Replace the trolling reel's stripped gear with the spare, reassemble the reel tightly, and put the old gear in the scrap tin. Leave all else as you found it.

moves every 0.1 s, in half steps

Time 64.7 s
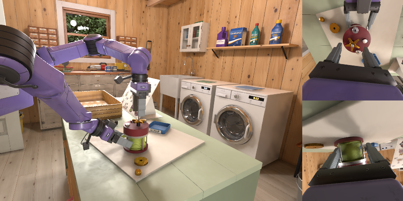C513 R475588419571556543448500585081e427502332 L487556418500600500467500594063e427485474

hold
L500522500500496500500
L500544500500492500500
L500554500500490500500
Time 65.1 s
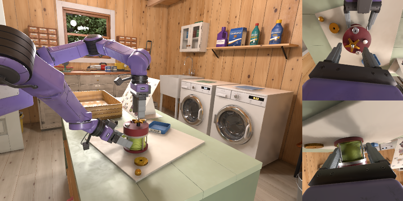C513 R475588419571556543448500585081e427502332 L487559418500600500465500594063e428486474

L500548500500494500500
L500532500
hold
hold
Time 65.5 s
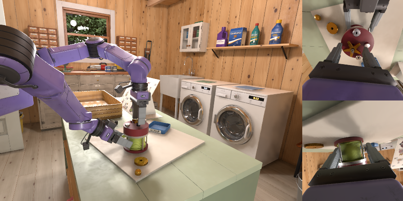C513 R475588419571556543448500585081e427502332 L487565418500600500463500593063e429489474

hold
L500500500500500500460
L500500500500500500460
L500500500500500500460
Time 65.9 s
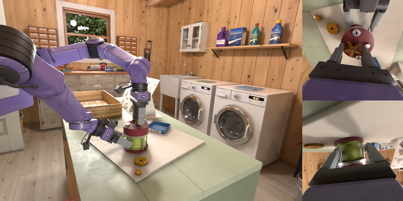C513 R475588419571556543448500585081e427502332 L487565418500600500463500593054e429489474

L500500500500500500490
L500500500500500500490
L500500500500500500490
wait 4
L500500500500452500500
L500500500500404500500
L500500500500364500500
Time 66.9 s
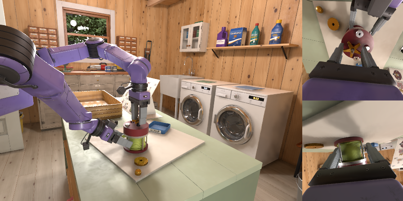C513 R475588419571556543448500585081e427502332 L487565418500600500446500584054e429489474

L500500500500350500500e501514506
L500500500500346500500
L500500500500346500500
L500500500500344500500
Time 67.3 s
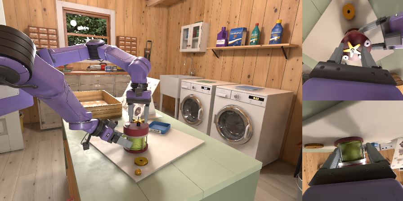C513 R475588419571556543448500585081e427502332 L487565418500600500400500505054e429491475

L500500500500344500500
L500500500500344500500
L500500500500346500500
L500500500500346500500
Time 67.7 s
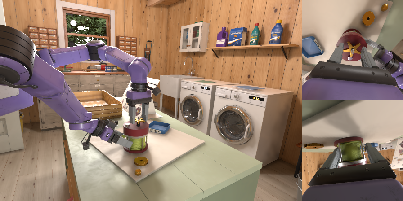C513 R475588419571556543448500585081e427502332 L487565418500600500431500428054e429492476

L500500500500346500500
L500500500500344500500
L500500500500344500500
L499500498500344500500
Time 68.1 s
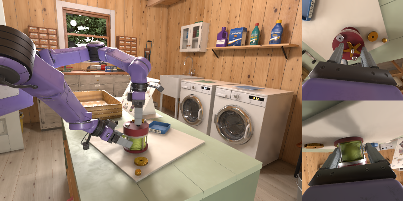C513 R475588419571556543448500585081e427502332 L487565418500600500499500400054e429494476

L499500498500346500500
L499498498500346500500
L499498498500346500500
L499498498500346500500
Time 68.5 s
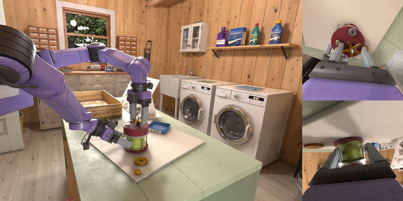C513 R475588419571556543448500585081e427502332 L487565418500600500582500442054e429495477

L499498498500344500500
L499498498500344500500
L499498498500344500500e499518507
L499498498500346500500
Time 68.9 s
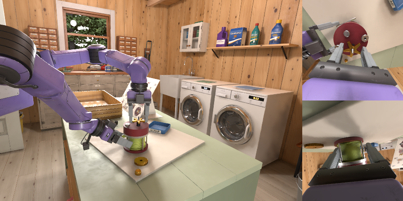C513 R475588419571556543448500585081e427502332 L487565418500600500597500525054e429497477

L499498498500354500500
L500498500500394500500
L500498500500438500513
hold
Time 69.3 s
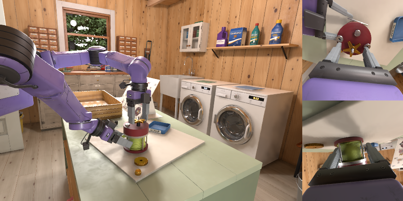C513 R475588419571556543448500585081e427502332 L487565418500600500568500573067e429499477

hold
hold
hold
hold
L499502498500548500500
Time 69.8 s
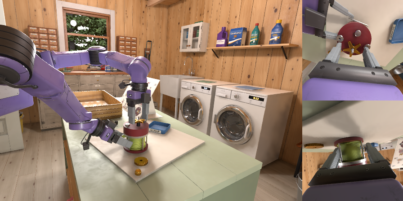C513 R475588419571556543448500585081e427502332 L487565418500600500567500574067e429499477

L499502498500596500500
L499502498498634501500
L500500500498648501500
L500500500500650500500
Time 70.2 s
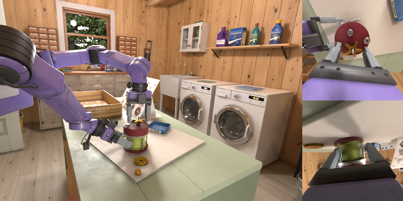C513 R475588419571556543448500585081e427502332 L487565418500600500597501523067e429497477

L500500500500652500500
L500500500500652500500
L500498500500652500500
L500500500500654500500
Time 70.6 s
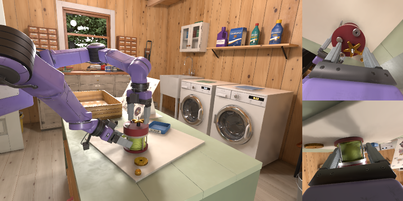C513 R475588419571556543448500585081e427502332 L487565418500600500582500443067e429495476

L500500500499654498500
L500500500500654500500
L500498500500652500500
L500500500500652500500
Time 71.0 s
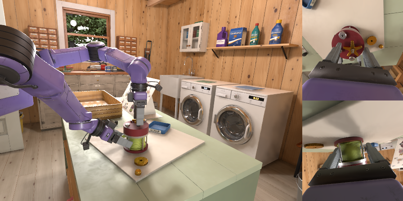C513 R475588419571556543448500585081e427502332 L487565418500600500511500401067e429493476

L500498500500652500500
L499500498500652500500
L500500500500654500500
L500500500500654500500
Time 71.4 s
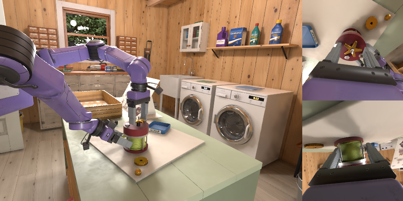C513 R475588419571556543448500585081e427502332 L487565418500600500433500426067e429492475

L500500500500652500500
L500500500500652500500
L500500500500652500500
L500500500500652500500
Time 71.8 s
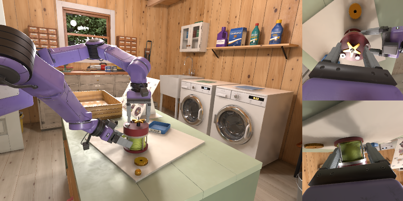C513 R475588419571556543448500585081e427502332 L487565418500600500400500501067e429490475

L500500500501654502500
L500498500501654502500
L500498500500646500500
L500500500500606500500
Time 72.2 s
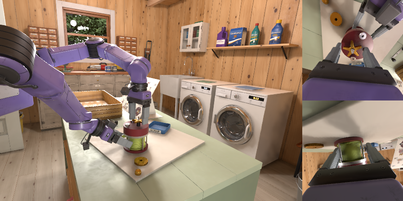C513 R475588419571556543448500585081e427502332 L487565418500600500435500576067e429489474

L499500498500560500460
L500500500500522500460
L500500500500506500460
L500500500500500500490
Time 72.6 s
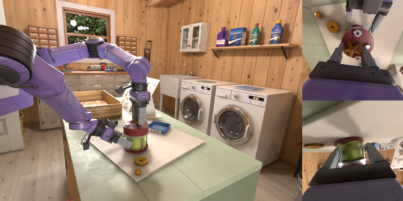C513 R475588419571556543448500585081e427502332 L487565418500600500456500590054e429489474

L500500500500492500490
L500500500500452500490
L500500500500406500500e502510504
L500500500500370500500
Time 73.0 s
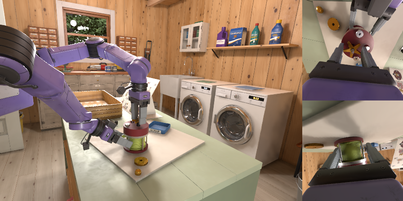C513 R475588419571556543448500585081e427502332 L487565418500600500439500579054e429489474

L500500500500354500500
L500500500500348500500
L500500500500346500500
L500500500500346500500
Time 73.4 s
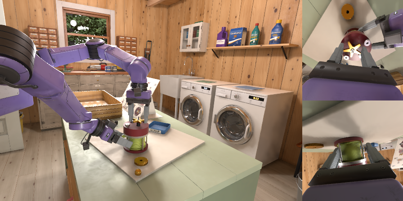C513 R475588419571556543448500585081e427502332 L487565418500600500400500509054e429491475

L500500500500346500500
L498500501500346500500
L498500501500346500500
L498500501500346500500
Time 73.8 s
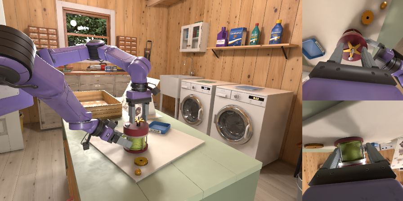C513 R475588419571556543448500585081e427502332 L487565418500600500427500431054e429492475

L497500499500346500500
L497500499500346500500
L497500499500346500500
L497500499500346500500
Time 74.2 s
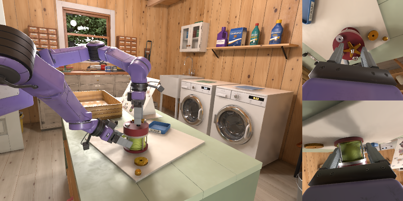C513 R475588419571556543448500585081e427502332 L487565418500600500504500400054e429493476

L497500499500346500500e501518506
L499500498500346500500
L499500498498346501500
L499500498498346501500
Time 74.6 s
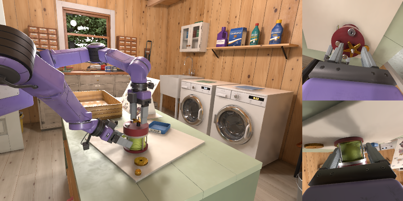C513 R475588419571556543448500585081e427502332 L487565418500600500571500430054e429495477

L499500498498346501500
L499500498500346500500
L499498498500346500500
L499498498500346500500
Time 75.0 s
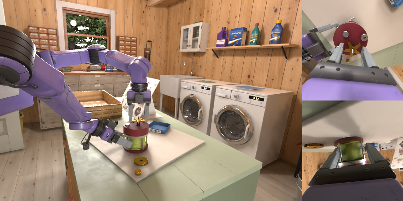C513 R475588419571556543448500585081e427502332 L487565418500600500598500518054e429497477

L499498498500354500500
L499498498500394500500
L499500498500440500513
hold
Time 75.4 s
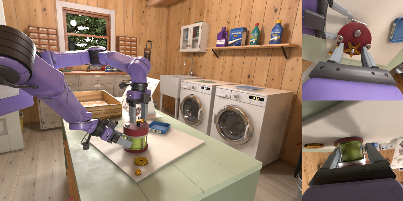C513 R475588419571556543448500585081e427502332 L487565418500600500569500572054e429499478

hold
L500500500
hold
hold
L500500500500546500500
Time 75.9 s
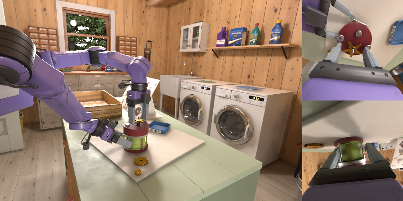C513 R475588419571556543448500585081e427502332 L487565418500600500565500576067e429499478

L500500500500594500500
L502500499500632500500
L500498500500646500500
L502498499500650500500
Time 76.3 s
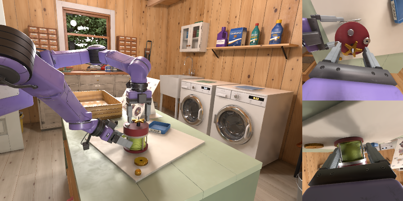C513 R475588419571556543448500585081e427502332 L487565418500600500593500537067e429497477

L500500500500652500500
L500500500500652500500
L501500502500652500500
L500500500500652500500
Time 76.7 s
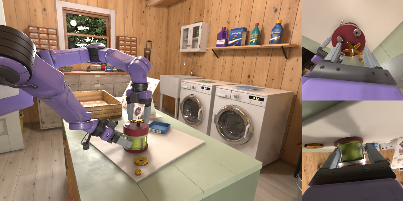C513 R475588419571556543448500585081e427502332 L487565418500600500590500456067e429495477

L500500500500652500500
L500498500500652500500
L500500500500652500500
L500500500500652500500
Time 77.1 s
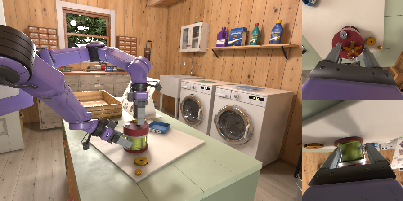C513 R475588419571556543448500585081e427502332 L487565418500600500516500401067e429493476

L500500500500652500500
L499500498500652500500
L500500500500652500500
L500498500500652500500
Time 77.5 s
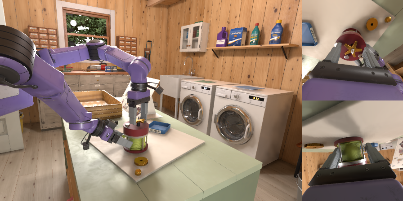C513 R475588419571556543448500585081e427502332 L487565418500600500437500422067e429492475

L500498500500652500500
L500500500500652500500
L500500500500652500500
L500500500500652500500
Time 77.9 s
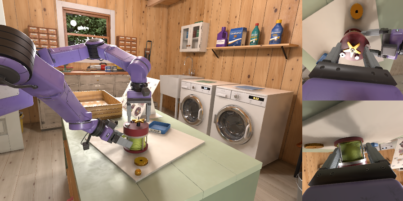C513 R475588419571556543448500585081e427502332 L487565418500600500401500485067e429490475

L500500500500652500500
L500500500500652500500
L500500500501644502500
L500500500501604502500
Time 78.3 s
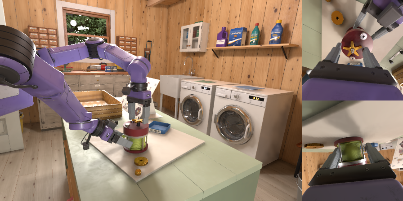C513 R475588419571556543448500585081e427502332 L487565418500600500430500571067e429489475

L500500500501560502460
L499500498500524500460
L499500498500506500460
L500500500500500500490
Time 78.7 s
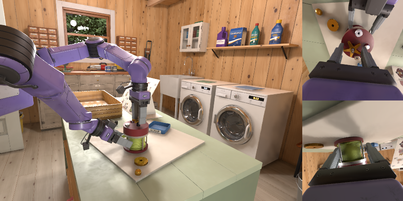C513 R475588419571556543448500585081e427502332 L487565418500600500451500587054e429489474

L500500500500492500490
L500500500500454500490e500508504
L500500500500408500500
L500500500500372500500
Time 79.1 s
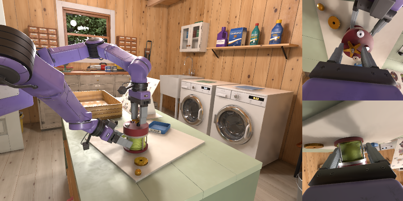C513 R475588419570556543448500585081e427502332 L487565418500600500435500576054e429490474

L500498500500354500500
L499498498500350500500
L499498498500348500500
L499498498500348500500
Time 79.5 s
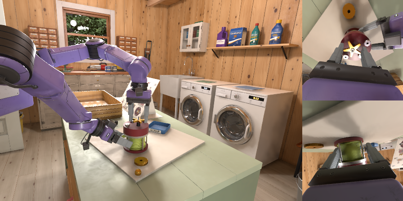C513 R475588419570556543448500585081e427502332 L487565418500600500401500515054e429491475

L499498498500348500500
L499498498500348500500
L499498498500348500500
L500498500500348500500
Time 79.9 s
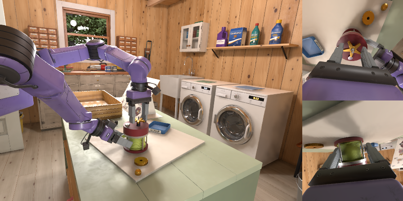C513 R475588419571556543448500585081e427502332 L487565418500600500430500428054e429492475

L500498500500348500500
L502498499500348500500e502514504
L502498499500348500500
L502498499500348500500
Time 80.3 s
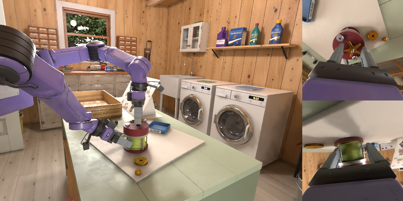C513 R475588419570556543448500585081e427502332 L487565418500600500507500400054e429493476

L502498499500348500500
L502498499500348500500
L500498500500348500500
L500498500500346500500
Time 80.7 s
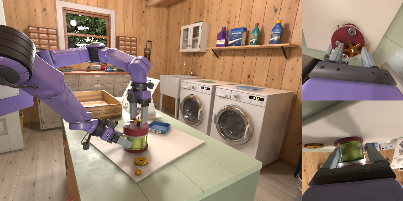C513 R475588419570556543448500585081e427502332 L487565418500600500579500439054e429495477

L500498500500346500500
L500498500500348500500
L500498500500348500500
L500498500500348500500
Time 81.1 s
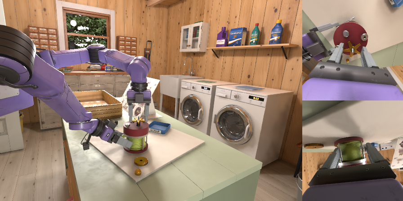C513 R475588419570556543448500585080e427502332 L487565418500600500598500519054e429496477

L500498500500356500500
L500498500500394500500
L500498500500440500513
hold
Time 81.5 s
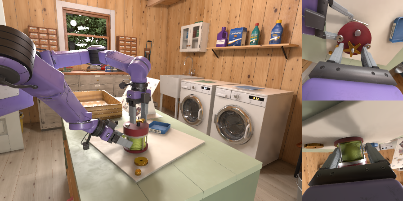C513 R475588419570556543448500585080e427502332 L487565418500600500567500575066e429498477

hold
hold
hold
hold
L500500500500548500500
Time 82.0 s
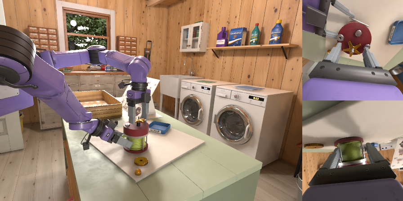C513 R475588419570556543448500585080e427502332 L487565418500600500564500577067e429498477

L500502500500594500500
L500502500500634500500
L500502500500648500500
L499500498500652500500
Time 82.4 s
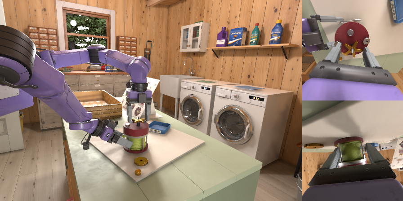C513 R475588419570556543448500585080e427502332 L487565418500600500596500527067e429496477

L500498500500652500500
L500500500500652500500
L500498500500652500500
L500500500500652500500
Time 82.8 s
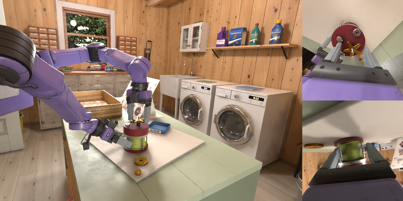C513 R475588419570556543448500585080e427502332 L487565418500600500584500446067e429494476

L500500500500652500500e498496501
L500500500500654500500
L500500500500654500500
L500500500500654500500
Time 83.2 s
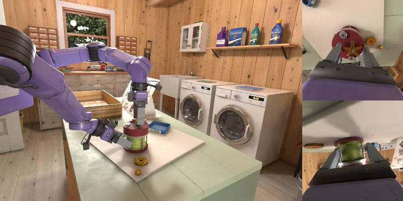C513 R475588419570556543448500585080e427502332 L487565418500600500515500401067e429494476

L499500498499652498500
L499498498499652498500
L498500501500652500500
L500500500500654500500
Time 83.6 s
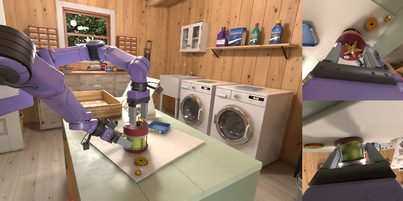C513 R475588419571556543448500585080e427502332 L487565418500600500436500423067e429492476

L500500500500654500500
L500498500500652500500
L500500500500652500500
L500500500500652500500
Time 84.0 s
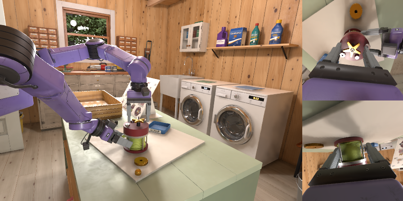C513 R475588419571556543448500585080e427502332 L487565418500600500400500498067e429490475

L500500500500654500500
L500500500500654500500
L500498500500646500500
L500500500500606500500
